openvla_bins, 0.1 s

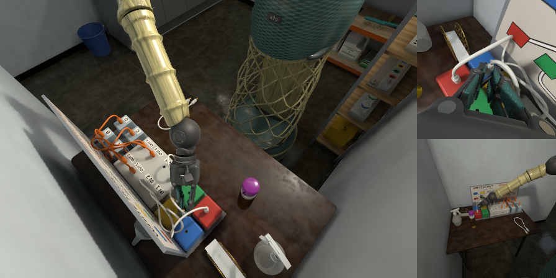R -71 208 648, -3 96 26, -100 -5 8, 15. Base. Camera 801, -4 -51 -86

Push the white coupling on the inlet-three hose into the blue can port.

128 132 125 128 128 128 17 128 128 128
